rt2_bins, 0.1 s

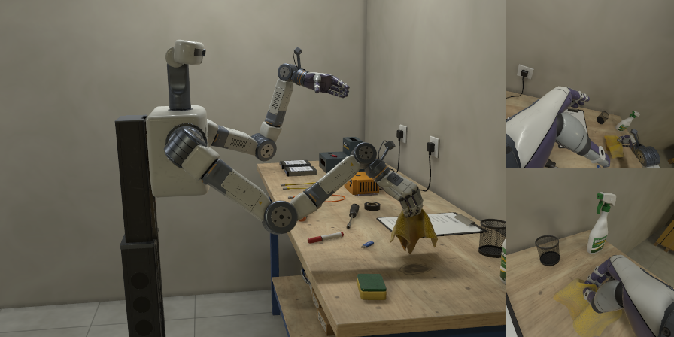R 747 -265 1050, 41 19 -89, 52 -85 5, 0, tips 16 45 121, 19 61 126, 4 58 125, -12 53 120, -27 55 109. L 601 183 1382, 16 -91 -39, -99 -16 -3, 96, tips 15 12 123, 21 -106 124, 4 -106 125, -13 -107 122, -28 -104 102. Base. Camera 143 -1760 1543, 8 97 -22, 100 -9 -3

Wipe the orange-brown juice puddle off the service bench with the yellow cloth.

0 132 128 118 128 128 128 255 128 128 128 128 128 128 128 128 128 128 128 128 128 128 128 128 128 128 128 128 128 0 128 128 128 128 128 128 128 128 128 128 128 128 128 128 128 128 128 128
